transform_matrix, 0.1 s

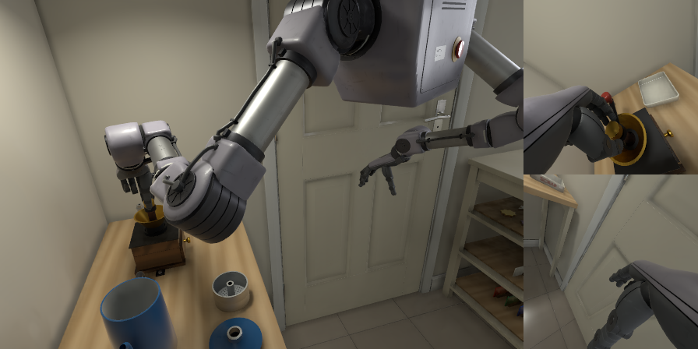R 146 -263 850, 0 0 -100, 100 0 0, 96, tips 15 -12 123, 26 105 124, 5 106 125, -16 106 122, -40 102 103. L 456 424 984, -1 2 -100, -93 36 2, 33, tips 15 -23 124, 23 -71 125, 5 -71 125, -11 -40 66, -27 -37 59. Base. Camera -295 679 1360, 68 -61 -41, -69 -72 -7
right matrix: 0.000 1.000 0.000 0.146 1.000 0.000 0.002 -0.263 0.002 0.000 -1.000 0.850; gripper: 0.096; thumb: 0.015 -0.012 0.123; index: 0.026 0.105 0.124; middle: 0.005 0.106 0.125; ring: -0.016 0.106 0.122; little: -0.040 0.102 0.103
left matrix: -0.355 -0.935 -0.010 0.456 -0.935 0.355 0.017 0.424 -0.012 0.015 -1.000 0.984; gripper: 0.033; thumb: 0.015 -0.023 0.124; index: 0.023 -0.071 0.125; middle: 0.005 -0.071 0.125; ring: -0.011 -0.040 0.066; little: -0.027 -0.037 0.059
base: 0.000 0.000 0.000

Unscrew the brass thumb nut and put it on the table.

right matrix: 0.000 1.000 0.000 0.147 1.000 0.000 0.000 -0.263 0.000 0.000 -1.000 0.851
left matrix: -0.747 -0.665 -0.002 0.456 -0.665 0.747 0.007 0.424 -0.003 0.007 -1.000 0.985; index: 0.023 -0.071 0.126; little: -0.027 -0.038 0.058
